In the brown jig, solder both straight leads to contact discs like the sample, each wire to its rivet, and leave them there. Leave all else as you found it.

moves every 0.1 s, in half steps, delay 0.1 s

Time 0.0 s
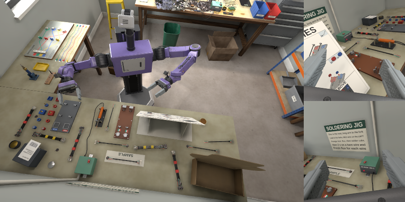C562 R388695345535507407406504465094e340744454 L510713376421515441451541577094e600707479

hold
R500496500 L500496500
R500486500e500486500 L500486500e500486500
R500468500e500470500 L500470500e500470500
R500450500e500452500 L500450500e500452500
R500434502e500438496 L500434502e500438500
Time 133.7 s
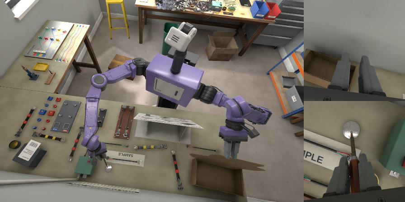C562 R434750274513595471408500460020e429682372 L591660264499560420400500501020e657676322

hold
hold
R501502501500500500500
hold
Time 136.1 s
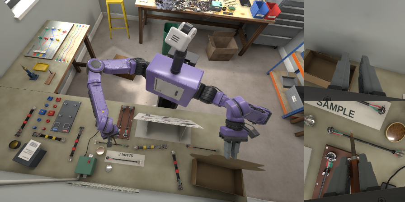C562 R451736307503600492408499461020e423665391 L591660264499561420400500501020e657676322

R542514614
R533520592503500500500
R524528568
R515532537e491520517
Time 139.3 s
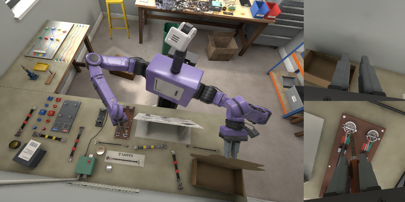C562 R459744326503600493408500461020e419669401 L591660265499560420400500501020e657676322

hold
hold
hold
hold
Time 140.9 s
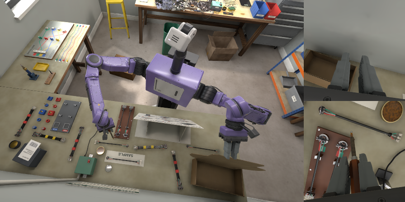C562 R437736310503600494408501461020e421668394 L590660264499560420400500501020e657676322

R401538433494500500500
R416542444493500498500
R437542458
R459540473
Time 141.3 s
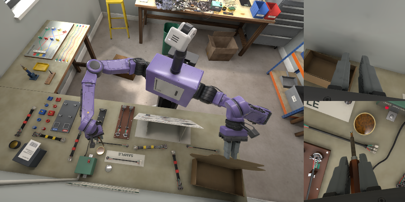C562 R423741301504600492408501461020e422672387 L590660264499560420400500501020e657676322

R478534485
R488524492
R494514497499500501500
hold
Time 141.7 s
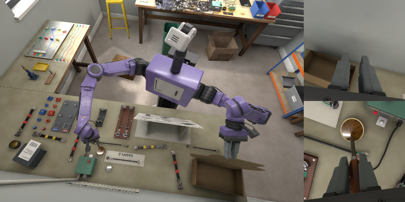C562 R419746298504599491408500461020e423674385 L591660264499560420400500501020e657676322

hold
hold
hold
hold
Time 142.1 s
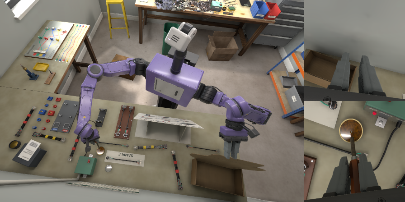C562 R419747298504599490408500461020e422674385 L591660265499560420400500501020e657676322

R503490497500500500500
R507478490499500499500
R518474470494500497500
R533478448487500495500
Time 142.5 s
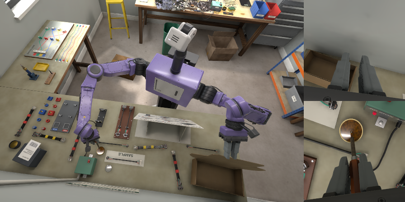C562 R419745297504599490408500461020e423674385 L590660264499560420400500501020e657676322

R548492426483500494500
R558506409479500492500
R562516402478500491500
R559520405478500491500
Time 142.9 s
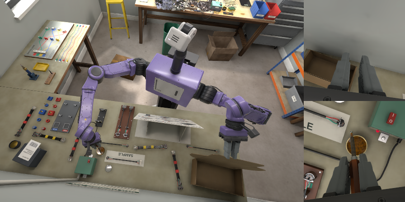C562 R426744287508598482408500460020e426676378 L591660264499560420400500501020e657676322

R549524420479500492500
R536528442
R523530463490500495500
R514528479
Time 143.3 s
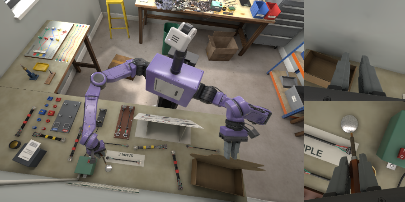C562 R433748275511596473408500460020e429680372 L591660264499560420400500501020e657676322

R505520490496500498500
hold
hold
hold
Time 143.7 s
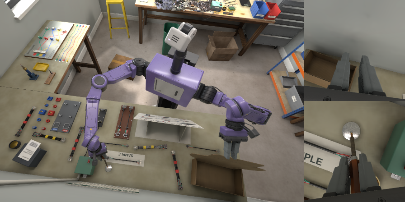C562 R434751273513595471408500460020e429682372 L591660264499560420400500501020e657676322

hold
hold
hold
hold
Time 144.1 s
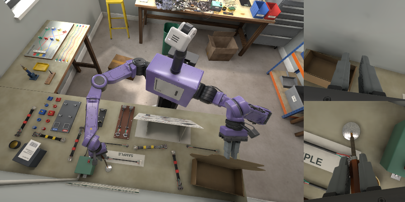C562 R434751273513595470408500460020e429682372 L591660264499560420400500501020e657676322

hold
hold
hold
hold
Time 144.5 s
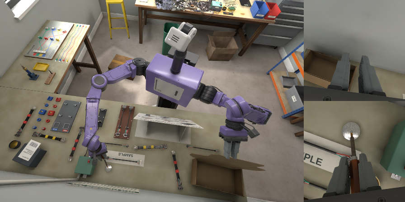C562 R434751273513595470408500460020e429682372 L591660264499560420400500501020e657676322

hold
R501482501
R504464510504500502500
R510444534510500505500
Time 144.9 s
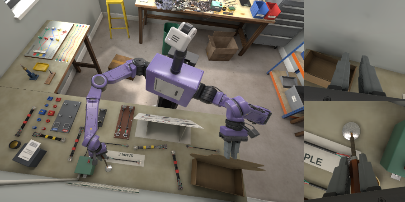C562 R434750274513595471408500461020e429681372 L591660264499560420400500501020e657676322

R518434564517500506500
R530434600526500511500
R537438626531500513500
R538450642532500514500
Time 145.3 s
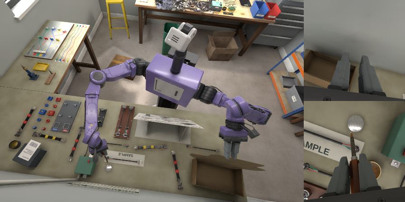C562 R437741282509597478408500460020e427673378 L591660264499560420400500501020e657676322

R538462647529500511500
R536480649521500508500
R535496647514500503500
R529508644
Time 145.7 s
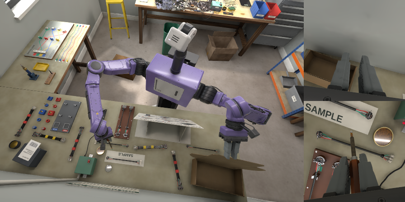C562 R442736304503600491408499461020e423666391 L591660264499561420400500501020e657676322

R527514636506500500500
R521520614
R516526586
R512532551
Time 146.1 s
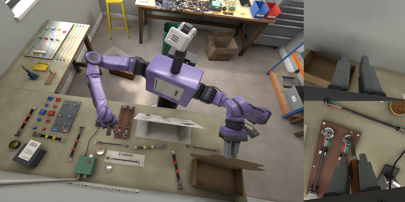C562 R446738323502600494408500461020e418668406 L590660265499560420400500501020e657676322

R508534523
R504526507
hold
hold
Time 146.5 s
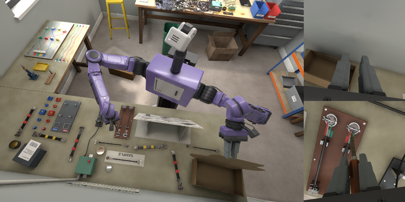C562 R447742327503600495408500461020e418670408 L591660264499561420400500501020e657676322

hold
hold
R501502499
R503506497
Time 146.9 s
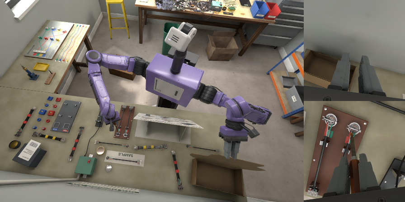C562 R447743328503600494408500461020e418670408 L591660264499560420400500501020e657676322

R503510497
R501510499
hold
hold
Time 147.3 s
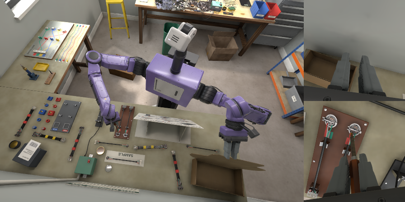C562 R448744327503600494408500461020e418670407 L591660264499560420400500501020e657676322

hold
hold
hold
hold
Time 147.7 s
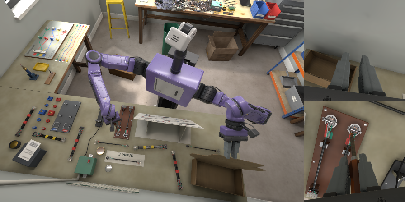C562 R448744327503600494408500461020e417670407 L591660265499560420400500501020e657676322

hold
hold
hold
hold
